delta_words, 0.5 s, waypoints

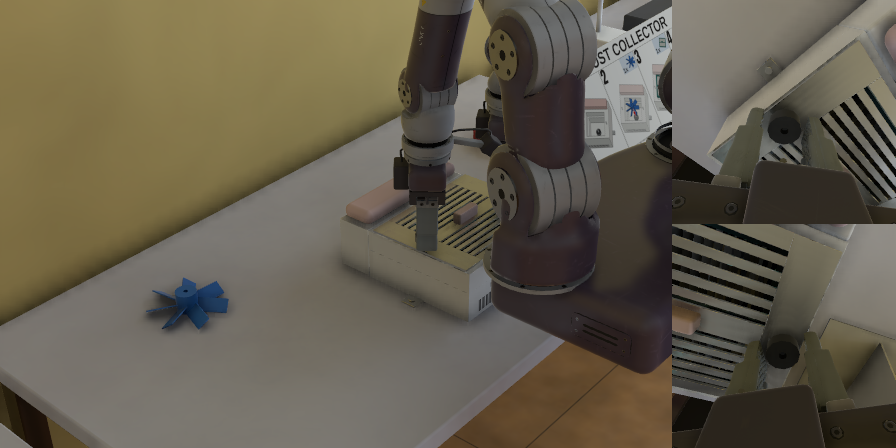R 222 822 1491, -1 100 0, 23 0 97, 36. L 94 821 1352, -1 100 1, 7 -1 100, 36. Base. Camera 924, -2 51 86, 100 4 0

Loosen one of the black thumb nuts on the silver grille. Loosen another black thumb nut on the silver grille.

R left 1 cw 49 L left 1 down 1 cw 49 B500500500
